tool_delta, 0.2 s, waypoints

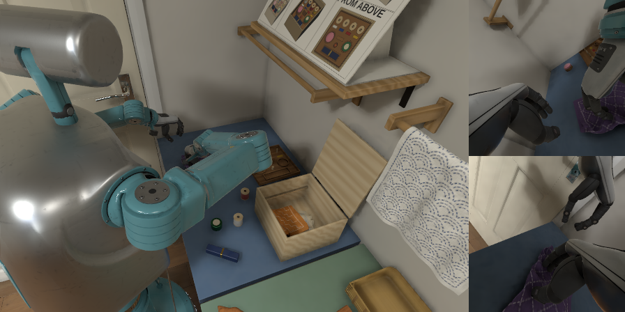R -152 786 811, -1 100 0, -51 0 86, 43, tips 15 18 124, 21 76 126, 4 75 125. L -231 702 905, 12 98 13, -66 18 -73, 28, tips 15 -25 124, 21 -68 125, 4 -68 125. Base. Camera 807, 1 67 75, 100 -2 0

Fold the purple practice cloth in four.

R500500502500500500496t500501500i500496500m500497500 L500500500500500500499t500500500i500500500m500500500 B500500500
